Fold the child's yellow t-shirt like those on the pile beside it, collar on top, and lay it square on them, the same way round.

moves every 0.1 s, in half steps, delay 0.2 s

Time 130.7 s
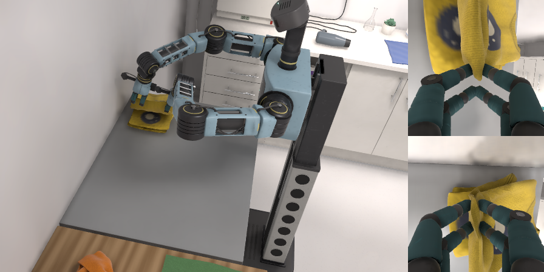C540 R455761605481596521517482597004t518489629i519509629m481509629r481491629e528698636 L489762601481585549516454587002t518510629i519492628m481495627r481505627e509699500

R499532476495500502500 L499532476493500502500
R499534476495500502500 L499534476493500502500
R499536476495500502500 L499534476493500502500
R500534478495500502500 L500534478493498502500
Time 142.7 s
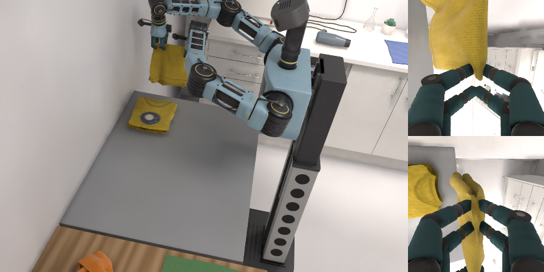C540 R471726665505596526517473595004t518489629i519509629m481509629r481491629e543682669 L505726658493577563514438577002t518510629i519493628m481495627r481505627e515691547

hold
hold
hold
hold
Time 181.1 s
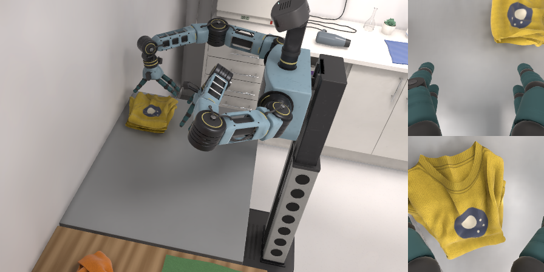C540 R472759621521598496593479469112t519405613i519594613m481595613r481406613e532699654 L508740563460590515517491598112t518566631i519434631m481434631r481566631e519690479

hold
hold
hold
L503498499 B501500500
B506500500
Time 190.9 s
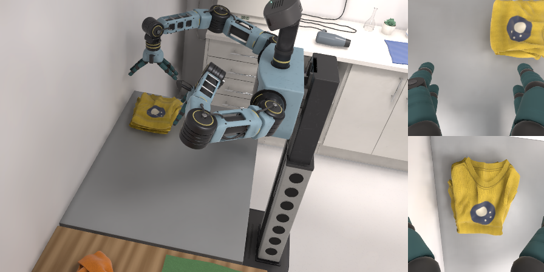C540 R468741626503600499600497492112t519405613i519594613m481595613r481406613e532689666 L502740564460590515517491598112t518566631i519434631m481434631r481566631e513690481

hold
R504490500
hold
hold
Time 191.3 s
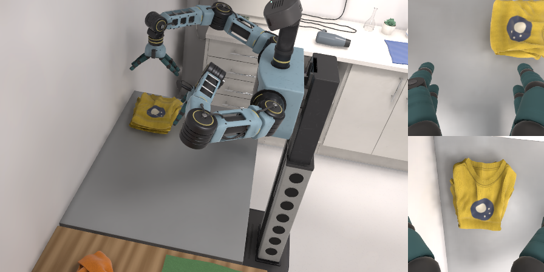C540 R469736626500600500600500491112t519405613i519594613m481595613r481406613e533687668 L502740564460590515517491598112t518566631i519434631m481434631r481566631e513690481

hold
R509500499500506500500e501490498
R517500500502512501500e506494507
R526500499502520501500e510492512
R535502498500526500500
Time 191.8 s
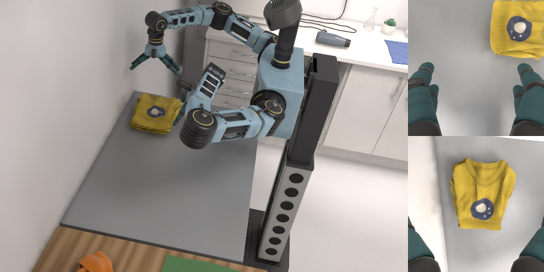C540 R469735626500600500600500491112t519405613i519594613m481595613r481406613e534686668 L502740564460590515517491598112t518566631i519434631m481434631r481566631e513690481

R541502499500530500500
R548504499500534500500
R550504498500538500500
R550504498501540498500
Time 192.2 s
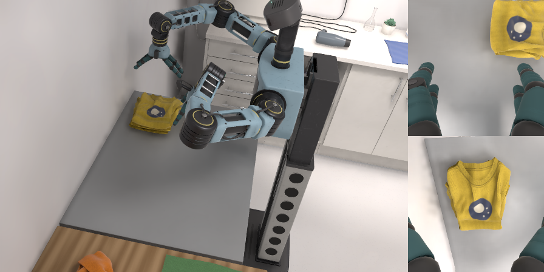C540 R474736626500600500597500477112t519405613i519594613m481595613r481406613e536685671 L502740564460590515517491598112t518566631i519434631m481434631r481566631e513690481

R550502498499540497500
R550502498499538497500
R550504498500538500500
R552504499500538500500
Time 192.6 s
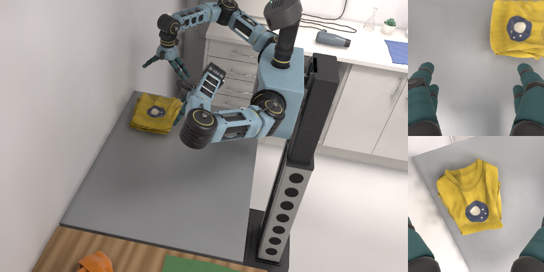C540 R482737625500600501590501456112t519405613i519594613m481595613r481406613e540684675 L502740564460590515517491598112t518566631i519434631m481434631r481566631e513690481

R550504498500540500500
R549502500499540497500
R550502498499538497500
R550504498501538498500
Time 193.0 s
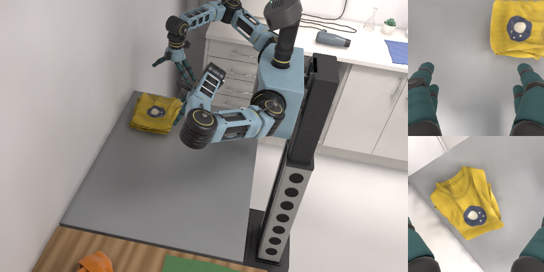C540 R490737625499600500578501437112t519405613i519594613m481595613r481406613e544684680 L502740564460590515517491598112t518566631i519434631m481434631r481566631e513690481

R550504498500538500500
R550504498500540500500
R550504498500538500500e524490516
R550504498501538498500
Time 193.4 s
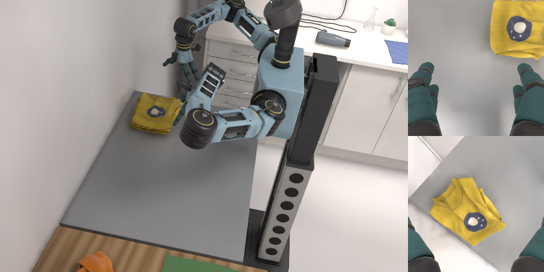C540 R498738625500600501562501422112t519405613i519594613m481595613r481406613e548683683 L502740564460590515517491598112t518566631i519434631m481434631r481566631e513690481

R550504498501538498500
R550502498501538498500
R550504498498540499500
R550504498498540499500
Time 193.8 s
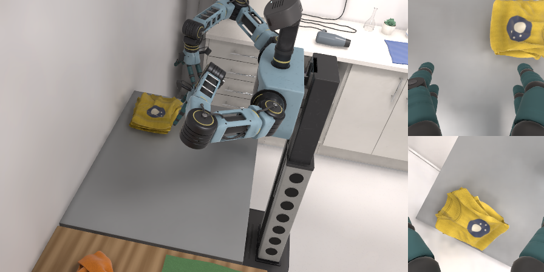C540 R506739625499600501543501410112t519405613i519594613m481595613r481406613e552682686 L502740564460590515517491598112t518566631i519434631m481434631r481566631e513690481

R550504498500540500500
R550504498501538498500
R548502499501536498500
R544502498501532498500
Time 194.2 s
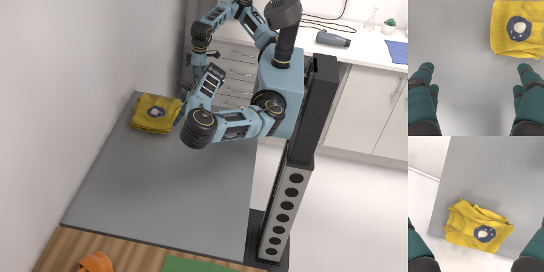C540 R514740624499600500521500402112t519405613i519594613m481595613r481406613e555682688 L502740564460590515517491598112t518566631i519434631m481434631r481566631e513690481

R535502498500526500500
R529502498500520500500
hold
hold
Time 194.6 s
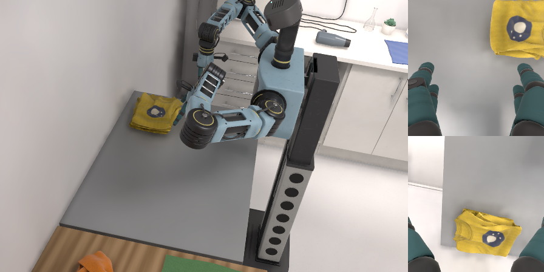C540 R521740624500600501502501400112t519405613i519594613m481595613r481406613e559682690 L502740564460590515517491598112t518566631i519434631m481434631r481566631e513690481

hold
hold
hold
hold
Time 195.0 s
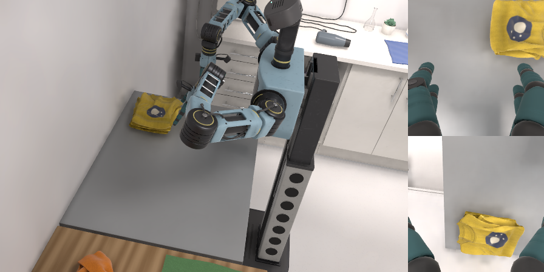C540 R523740624500600501497501400112t519405613i519594613m481595613r481406613e559682691 L502740564460590515517491598112t518566631i519434631m481434631r481566631e513690481

hold
hold
hold
hold
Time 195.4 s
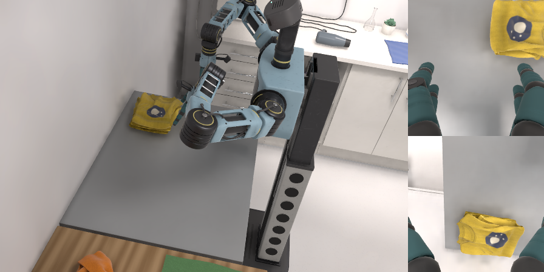C540 R523740624500600501497501400112t519405613i519594613m481595613r481406613e559682691 L502740564460590515517491598112t518566631i519434631m481434631r481566631e513690481

hold
hold
hold
hold
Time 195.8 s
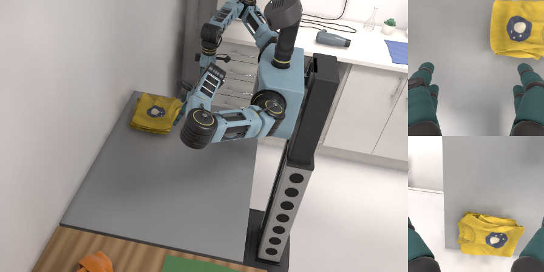C540 R523740624500600501497501400112t519405613i519594613m481595613r481406613e559682691 L502740564460590515517491598112t518566631i519434631m481434631r481566631e513690481

done
